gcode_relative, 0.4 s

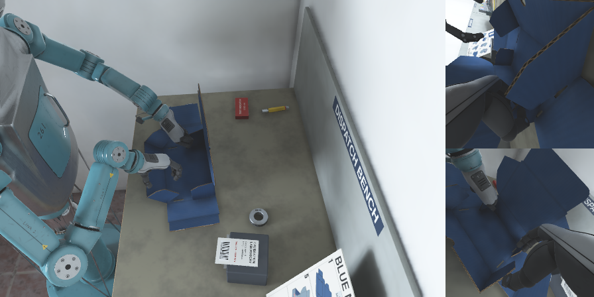R 405 -104 125, 2 -2 -100, 96 28 1, 64, tips 15 7 125, 22 86 125, 4 87 125. L 510 112 44, 61 20 -76, -26 96 4, 0, tips 18 -38 106, 19 -51 108, 6 -45 63. Base. Camera 514 -794 1046, 8 64 -76, 99 -16 -3

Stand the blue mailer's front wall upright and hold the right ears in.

T1 G91 G1 X-8.5 Y-4.8 Z-12.4 A0.7 B0.8 C-4.4 S63.9
